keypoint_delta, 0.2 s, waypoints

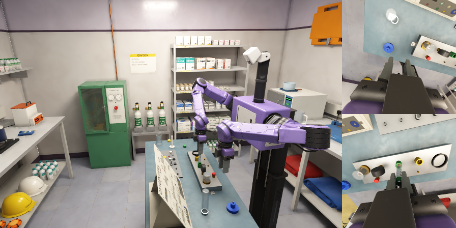R 177 637 1153, 0 100 0, -12 0 99, 17. L 254 578 870, 0 100 0, -24 0 97, 32. Base. Camera 792, 0 32 95, 100 1 0

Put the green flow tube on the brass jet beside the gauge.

R501501500499501516503501482 L499500500 B500500500
